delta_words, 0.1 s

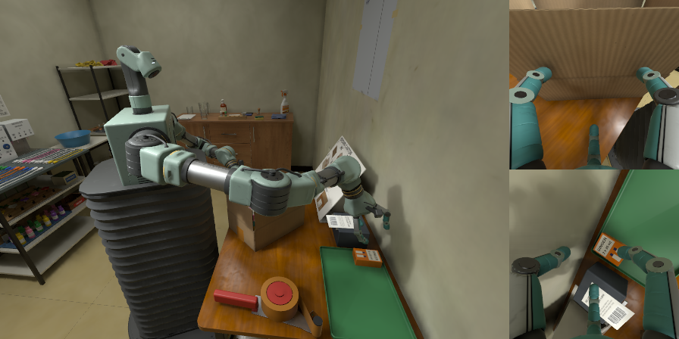R 365 525 601, 46 89 -9, -86 46 22, 79, tips 0 -48 147, 41 23 147, -41 23 147. L -47 561 905, 47 53 -71, -57 -43 -70, 135, tips 0 75 147, 66 -38 146, -65 -38 147. Base. Camera 662, -1 44 90, 100 3 0

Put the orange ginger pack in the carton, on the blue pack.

R right 26 down 48 near 15 tipnear 2 ccw 3 tipright 3 open 1t500500500i500499500m500500500 L right 0 open 1t500500500i500499500m500500500 B500500500
